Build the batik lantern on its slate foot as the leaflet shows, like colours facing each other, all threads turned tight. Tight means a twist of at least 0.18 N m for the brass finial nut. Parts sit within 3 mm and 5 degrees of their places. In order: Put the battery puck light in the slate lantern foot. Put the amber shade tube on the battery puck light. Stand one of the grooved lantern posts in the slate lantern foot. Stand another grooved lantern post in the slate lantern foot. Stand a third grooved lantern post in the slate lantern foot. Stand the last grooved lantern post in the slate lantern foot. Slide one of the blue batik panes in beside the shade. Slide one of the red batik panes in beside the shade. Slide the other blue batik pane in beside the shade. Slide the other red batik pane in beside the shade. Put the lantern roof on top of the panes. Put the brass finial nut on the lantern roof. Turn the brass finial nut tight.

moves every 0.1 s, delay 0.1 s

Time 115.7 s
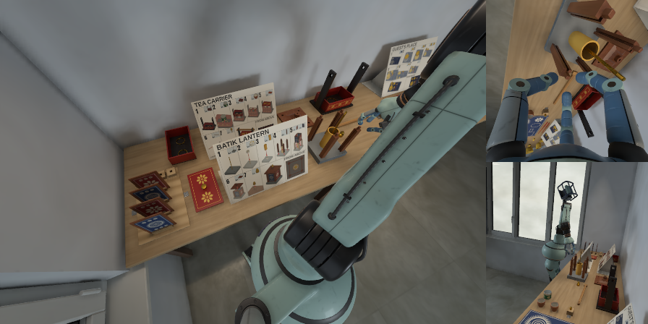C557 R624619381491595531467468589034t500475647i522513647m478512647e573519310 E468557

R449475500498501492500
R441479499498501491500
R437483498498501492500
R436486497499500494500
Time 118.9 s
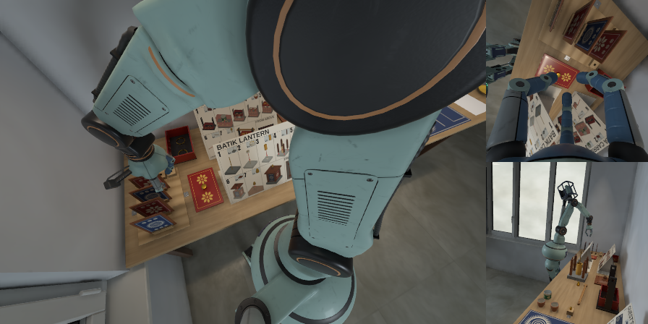C557 R429612309487599506464489593035t500474647i522513647m478513647e512506282 E468557

R459528460493500492500
R466532466494500492500
R475533475496499494500
R485531484497499496500
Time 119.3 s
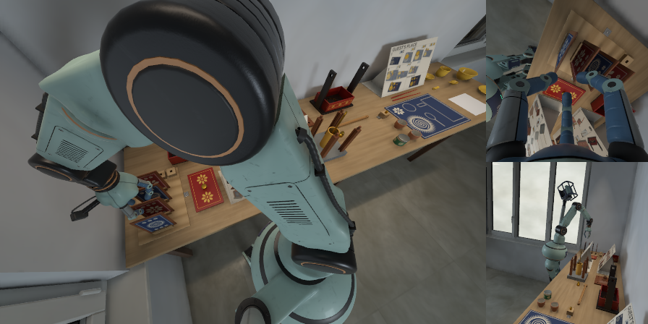C557 R413625292499600498463502593035t500474647i522513647m478513647e486518282 E468557

R492526490498500498500
R496518496
R499512498
R500507499
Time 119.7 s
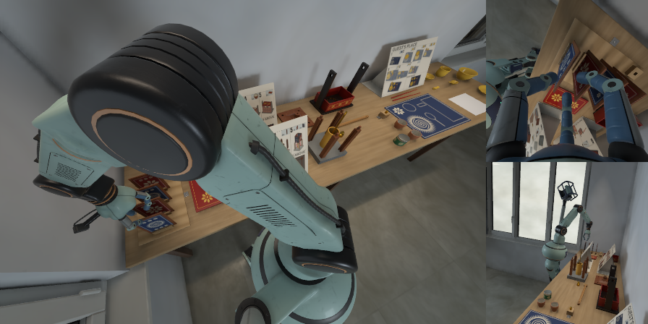C557 R411634289502600497463504593035t500474647i522513647m478513647e480522282 E468557

R500502500
hold
hold
R501504501499500500500
R502509501
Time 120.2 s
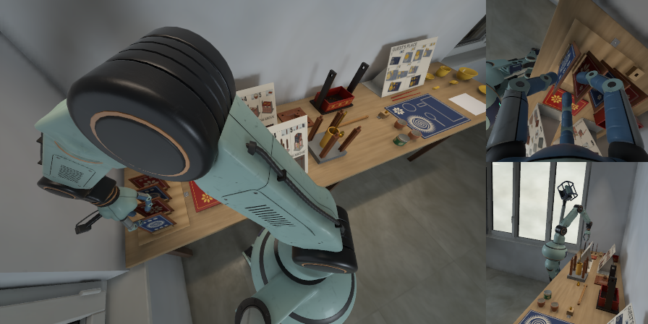C557 R411634289501600496463504593035t500474647i522513647m478513647e480523282 E468557

R502516501499500499500
R502519500498500499500
R501520499
R501517499
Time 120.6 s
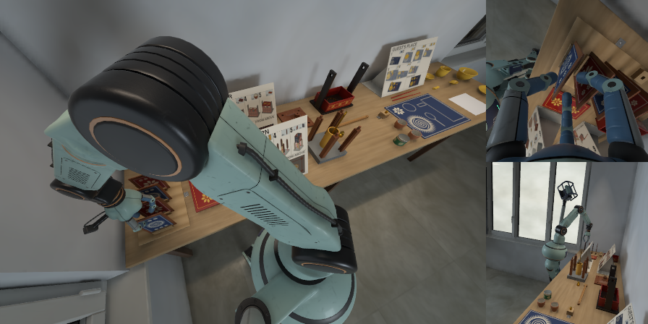C557 R412640289502600494463506593035t500474647i522513647m478513647e477525283 E468557

R501512499
R500506500
R500503500
hold
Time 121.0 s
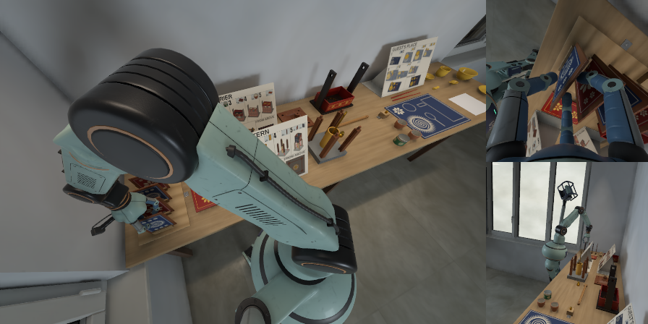C557 R412646289502600494463507593035t500474647i522513647m478513647e475527284 E468557

hold
hold
Rt500506500i495497500m504498500
hold
Rt500506500i495497500m504498500
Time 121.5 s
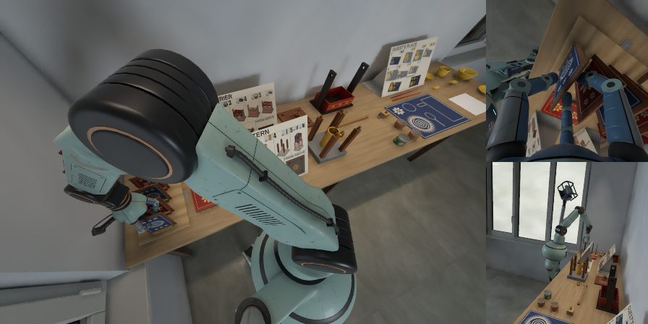C557 R412646289502600494463507593028t500479647i519511647m480512647e475527284 E468557

Rt500506500i495497500m504497500
Rt500506500i495497500m504497500
Rt500506500i495497500m504497500
Rt500506500i495497500m505498500
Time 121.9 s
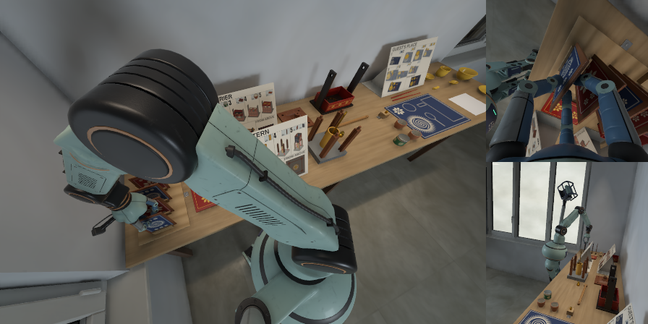C557 R412646289502600494463507593015t500486647i513508647m484509647e475527284 E468557

Rt500506500i495497500m505498500
Rm505498500
Rt500500499i500499499m505497500
Rm505496500
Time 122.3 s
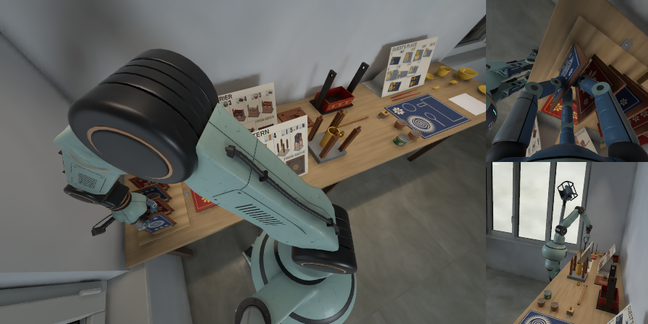C557 R412646289502600494463507593008t500489648i510507648m489507647e475527284 E468557

Rm505496499
hold
Rt500506498i495497498m505496497
Rt500510495i490494494m508494494
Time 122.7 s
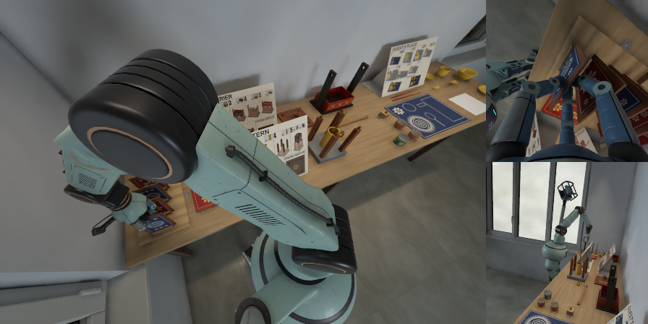C557 R412646289502600494463507593006t500488647i510506646m493505647e475527284 E468557

Rt500512494i487492493m511492492
Ri491493494
Ri492493495
Ri493493495m509492494
Rm508491494
hold
R500496500
R500490500
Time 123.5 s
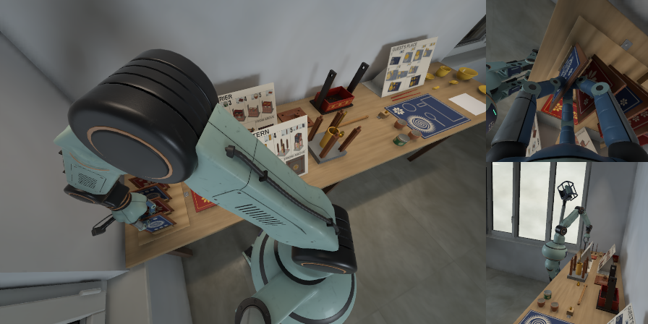C557 R412646289502600494463507593002t500489647i507505645m494505646e475527284 E468557

R500482500
R500474501i494492496m508491494
R500471501
R499474500
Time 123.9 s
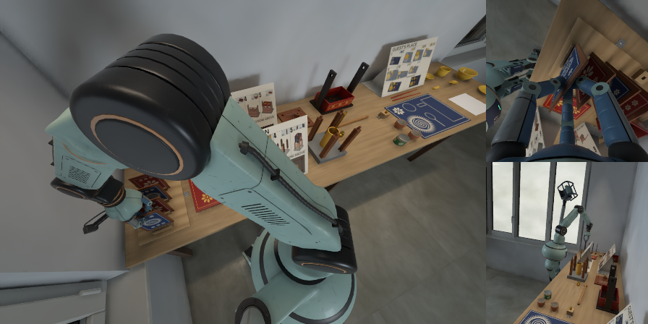C557 R412636289502600494463506593002t500489647i507505645m494505646e480523283 E468557

R499483500i490494494m510493493
R500492500
hold
hold
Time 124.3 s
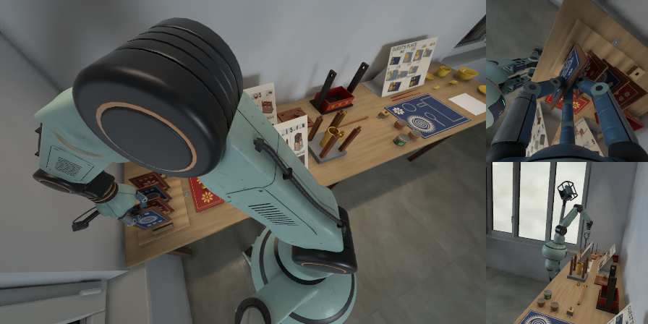C557 R412631289502600494463507593002t500489647i507505645m495505646e482521283 E468557

hold
R500490501
R502478502501500501500
R506468505501500502500
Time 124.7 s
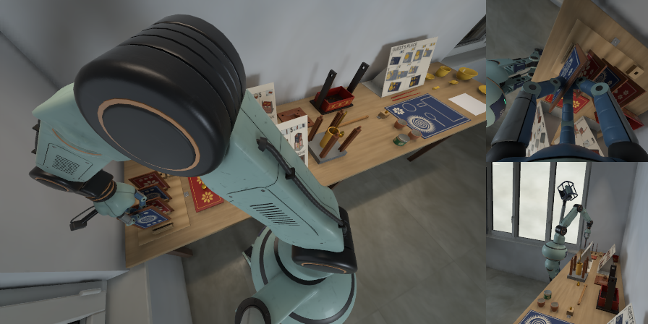C557 R412626289502600494463506593001t500489647i507505645m495505646e484519282 E468557

R511462509501500503500
R520456516502500505500
R529453522503500506500
R537456528504500508500
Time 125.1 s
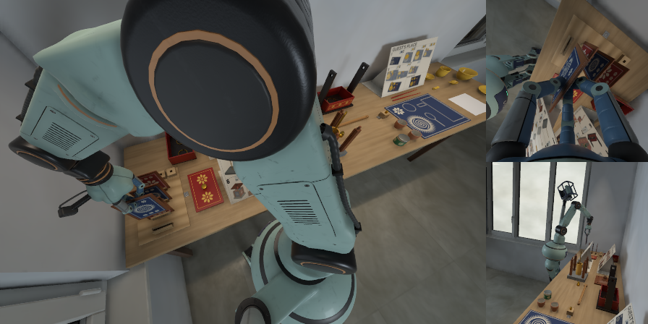C557 R420608296494600497463500593001t500489647i507505645m495505646e501510281 E468557

R541462531506501508500
R545468532507501507500
R547472533507501506500
R549476534505500503500
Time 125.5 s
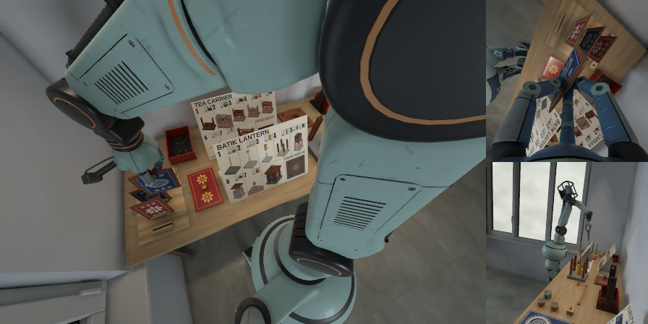C557 R439594310482598506464487593001t500489647i507505645m495505646e525502277 E468557

R549479534503500498500
R551482535501501494500
R551485535499501491500
R552486535497501490500
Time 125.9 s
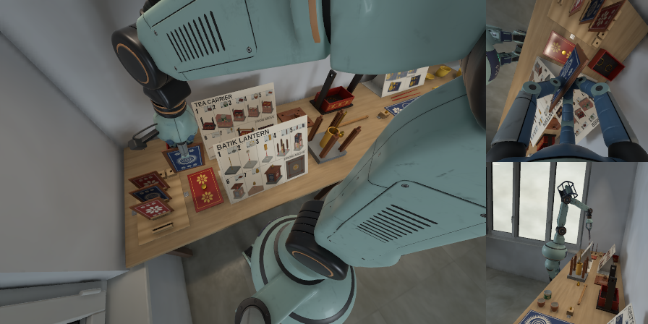C557 R461586325487599508464488593001t500489647i507505645m495505646e536501271 E468557

R553488534496501491500
R555490533496501492500
R556491532496500494500
R556491531498500496500
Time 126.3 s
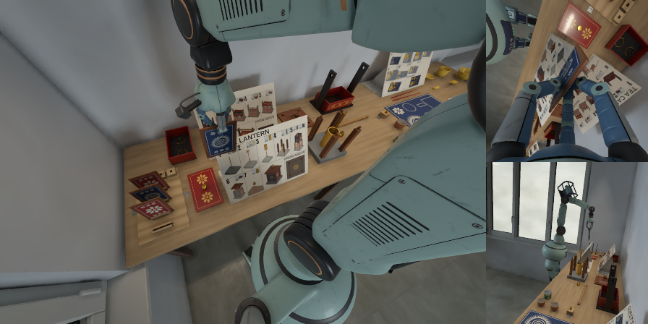C557 R484581338497600502464497593001t500489647i507505645m495505646e536501269 E468557

R558492530499501497500
R559494529
R559495528502500498500
R558495527504500498500
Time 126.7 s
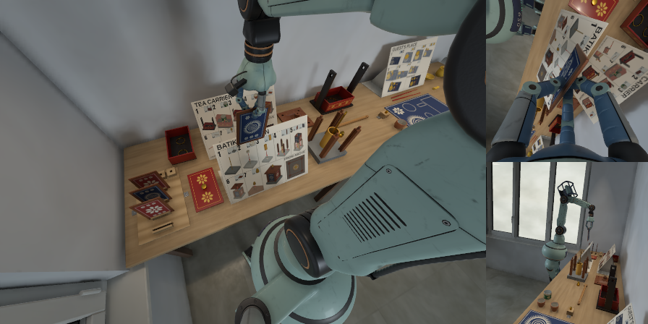C557 R509578350498600501464498593001t500489647i507505645m495505646e535501268 E468557

R559495526506501499500
R560497524508501499500
R562497523510500498500
R561498522511500496500
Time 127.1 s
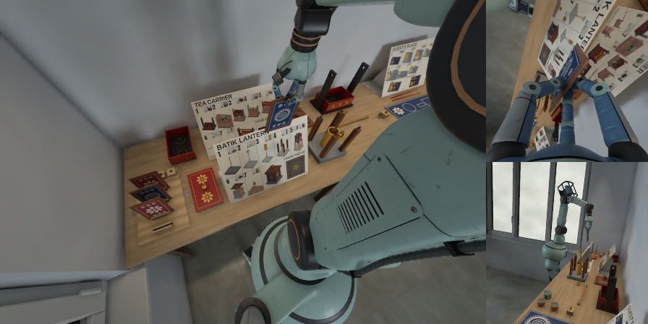C557 R532577360498599510465490593001t500489647i507505645m495505646e534501268 E468557

R560499521512501495500
R561500520509501494500
R562501519505501494500
R563502520499501496500
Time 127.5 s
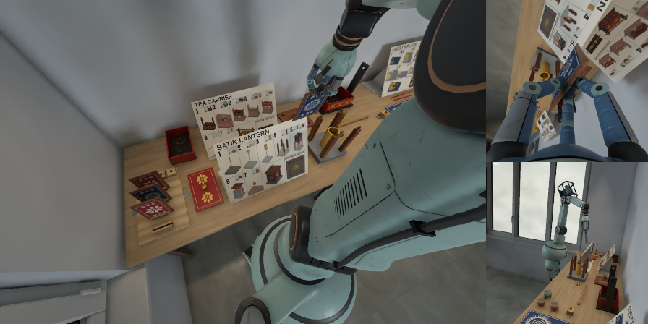C557 R558576369504597524465479591001t500489647i507505645m495505646e533501271 E468557

R563504520494501497500
R564506519491501498500
R563509517490501500500
R562513515489501501500
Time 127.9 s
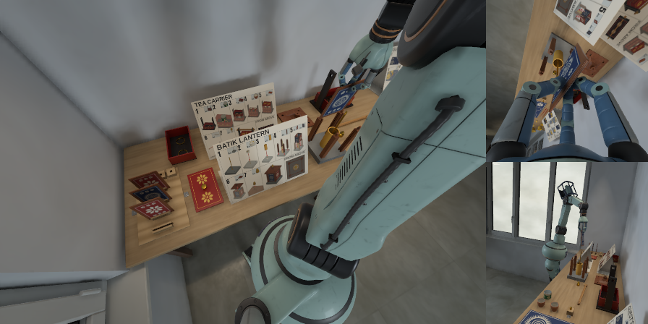C557 R588578377506599513465490593001t500489647i507505645m495505646e544505293 E468557

R561518514488501502500
R550522511489501503500
R537524508492500503500
R522521504495500501500
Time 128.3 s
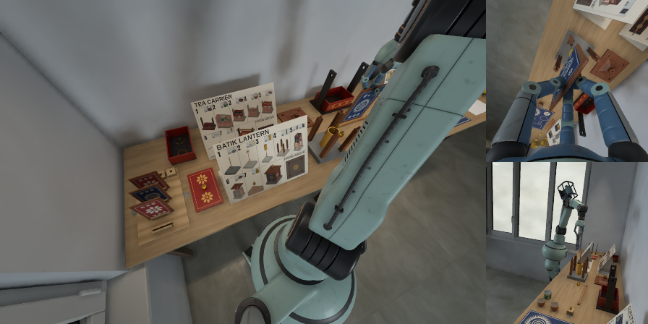C557 R609586381501600497466503594001t500489647i507505645m495505646e561516312 E468557

R511517502498500500500
R504512501
R502507500
hold
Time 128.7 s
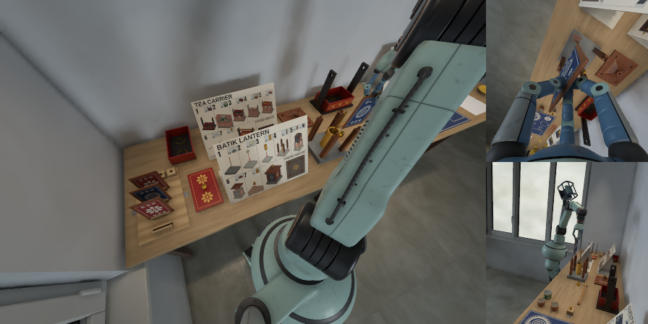C557 R613592382501600495466505594001t500489647i507505645m495505646e564518315 E468557

R500501500
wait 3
R500502500499500500500
R500504499
R500505500
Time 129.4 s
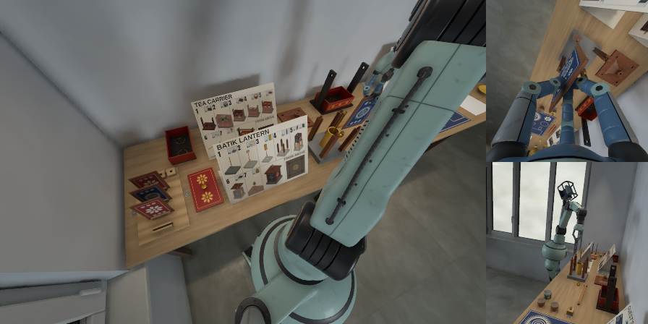C557 R613592382501600494466506594001t500489647i507505645m495505646e564519315 E468557

R500505500
R499505500
R499505499499500501500
R500505499
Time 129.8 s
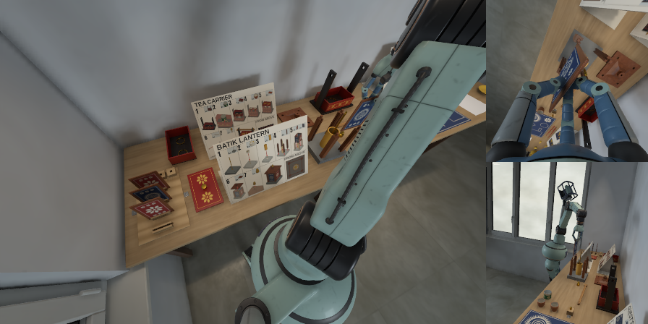C557 R612595382501600494466506594001t500489647i507505645m495505646e564519315 E468557

R501505500500500500500
R500505500
R499505500
R500505500
